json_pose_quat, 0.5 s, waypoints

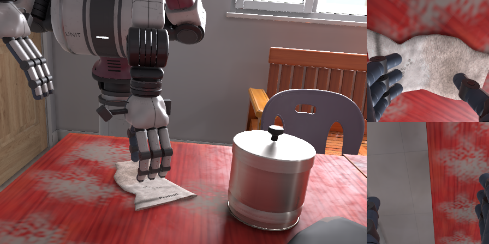R 633 -74 933, 0 0 -100, 0 100 0, 126, tips 0 -75 145, 23 74 147, 0 74 147, -23 74 147. L 601 185 785, 0 0 -100, -84 -54 0, 68, tips 0 44 145, 23 -42 147, 0 -42 147, -23 -42 147. Camera 1209 281 1076, -95 -3 -31, -6 100 7
{"right": {"position": [0.633, -0.074, 0.933], "rotation": [0.000, 0.000, 1.000, 0.000], "gripper": 0.126, "thumb": [0.000, -0.075, 0.145], "index": [0.023, 0.074, 0.147], "middle": [0.000, 0.074, 0.147], "ring": [-0.023, 0.074, 0.147]}, "left": {"position": [0.601, 0.185, 0.785], "rotation": [0.000, 0.877, -0.480, 0.001], "gripper": 0.068, "thumb": [0.000, 0.044, 0.145], "index": [0.023, -0.042, 0.147], "middle": [0.000, -0.042, 0.147], "ring": [-0.023, -0.042, 0.147]}}

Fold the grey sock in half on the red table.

{"left": {"position": [0.602, 0.186, 0.774], "gripper": 0.044, "thumb": [0.000, 0.030, 0.144], "index": [0.023, -0.029, 0.147], "middle": [0.000, -0.029, 0.147], "ring": [-0.023, -0.029, 0.147]}}
